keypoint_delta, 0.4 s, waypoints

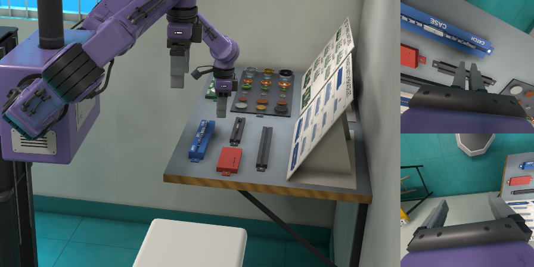R -28 476 1396, 0 100 0, 8 0 100, 94. L 95 798 1978, 0 100 0, -3 0 100, 14. Base. Camera 868, 1 40 91, 100 -3 0

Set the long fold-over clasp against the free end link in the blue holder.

R500500500500501499500501499 L534500495530500487474500513 B500500499
